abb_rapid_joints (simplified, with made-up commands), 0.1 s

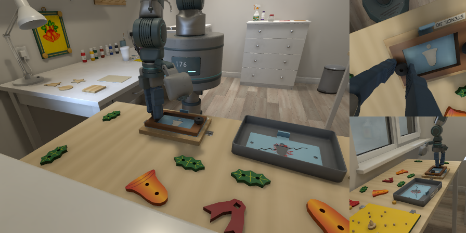R joints 1 54 101 0 26 42, 577 -8 44, -1 0 -100, 68 73 0, 28. Torso joints 252. Base. Camera 1124 206 340, -85 -24 -47, -25 97 -3
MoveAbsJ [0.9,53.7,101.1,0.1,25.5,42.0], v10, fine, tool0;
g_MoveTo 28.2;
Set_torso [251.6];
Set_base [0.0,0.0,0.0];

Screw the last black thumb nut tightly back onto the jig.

MoveAbsJ [0.9,53.8,100.8,-0.5,25.4,52.3], v30, fine, tool0;
g_MoveTo 0.4;
